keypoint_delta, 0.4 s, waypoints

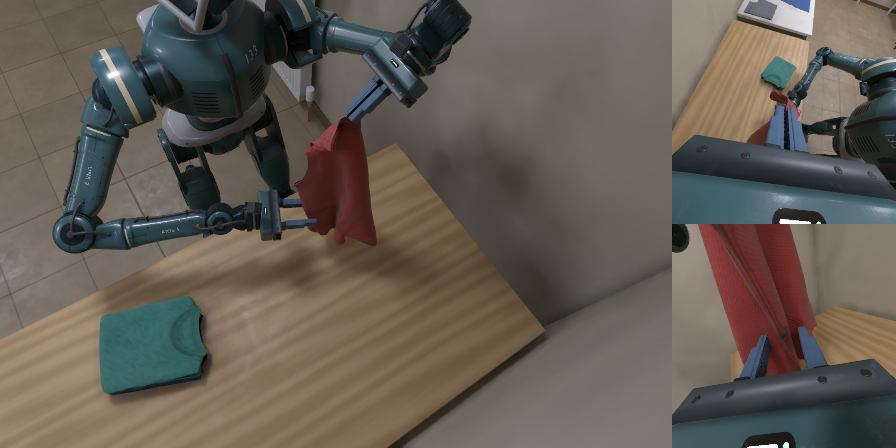R 19 972 498, 99 7 15, 15 2 -99, 40. L 85 635 524, -65 64 -42, -54 0 84, 3. Base. Camera 2010, 7 90 43, 100 -8 0

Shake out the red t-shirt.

R503500501499499499499499499 L500500500502500496497500504 B500500500
